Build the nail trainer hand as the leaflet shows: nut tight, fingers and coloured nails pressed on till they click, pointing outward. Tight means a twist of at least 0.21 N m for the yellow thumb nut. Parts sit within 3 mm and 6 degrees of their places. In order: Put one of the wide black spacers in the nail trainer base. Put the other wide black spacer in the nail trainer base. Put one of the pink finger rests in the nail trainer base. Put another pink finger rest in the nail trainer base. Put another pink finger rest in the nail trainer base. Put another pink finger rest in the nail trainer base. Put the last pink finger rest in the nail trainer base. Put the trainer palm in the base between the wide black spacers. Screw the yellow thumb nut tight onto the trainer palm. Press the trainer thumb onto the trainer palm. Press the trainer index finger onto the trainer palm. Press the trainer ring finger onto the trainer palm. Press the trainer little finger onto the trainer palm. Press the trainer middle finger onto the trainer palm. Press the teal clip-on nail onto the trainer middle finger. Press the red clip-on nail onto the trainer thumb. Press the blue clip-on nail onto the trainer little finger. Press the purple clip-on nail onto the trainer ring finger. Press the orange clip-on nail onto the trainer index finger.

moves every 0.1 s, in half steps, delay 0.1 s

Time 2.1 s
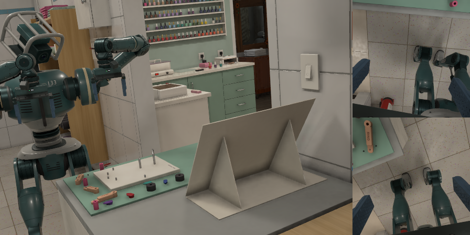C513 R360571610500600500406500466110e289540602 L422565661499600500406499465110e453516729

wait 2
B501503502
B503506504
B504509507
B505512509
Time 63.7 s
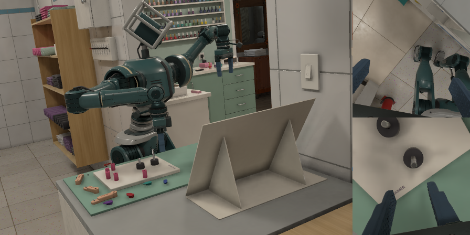C513 R477612610499600500498500600049e401557613 L556565751499600500441499419110e543516825

R620506506499544498500
R621506503499544498500
R619506504499544498500
R620506506498544499500
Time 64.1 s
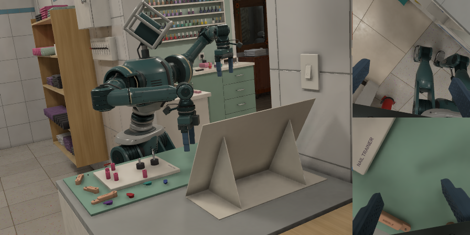C513 R506614611500600501535500594082e434557608 L556565751500600500441499419110e543516825

R620506506498544499500
R619506504499544498500
R619508504499544498500
R618510504499542498500
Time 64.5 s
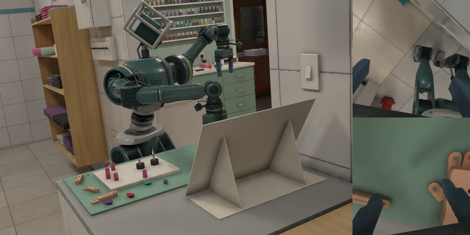C513 R529615613500600500560500580082e454557612 L556565751500600500442499419110e543516825

R611512502499540498500
R588516502499532498500
R556520501498520501500
R526516497498510499500
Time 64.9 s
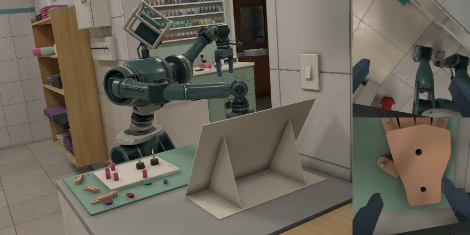C513 R552618614500600501580500559082e478559626 L556565751499600500442499419110e543516825

R509508495499504498500
hold
R499500498
hold
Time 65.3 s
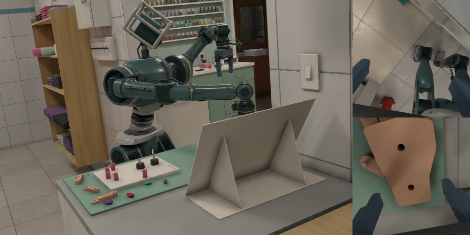C513 R556620614500600500583500555082e482560630 L556565751499600500441499419110e543516825

R499506498
R499514498
R499526498500502500500
R501536498
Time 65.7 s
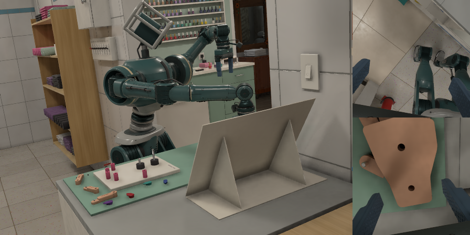C513 R556622614500600500583500555082e482562630 L556565751499600499442499419110e543516825

R502538499
R500530500
R500520500
hold
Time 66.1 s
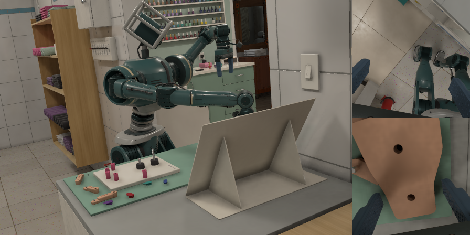C513 R556629614500600500584500555082e483565631 L556565751499600499442499419110e543516825

hold
R500498500498500501460
R500498500498500501460
R500500500500500500460
